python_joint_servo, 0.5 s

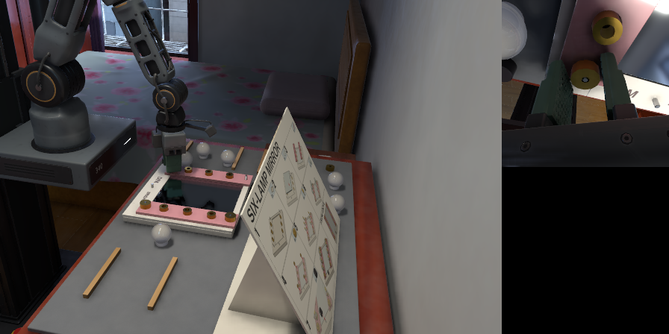R joints 0 17 138 0 25 150, 361 1 53, -1 0 -100, 51 -86 0, 29. Torso joints 440. Base. Camera 716 -966 599, -13 87 -47, 98 18 6
arm.servo_j([-0.004, 0.303, 2.407, -0.003, 0.437, 2.616])
arm.gripper.move(0.029)
torso.move(0.440)
base.move(0.000, 0.000, 0.000)

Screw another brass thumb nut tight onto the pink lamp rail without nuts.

arm.servo_j([-0.005, 0.306, 2.407, -0.007, 0.434, 2.306])
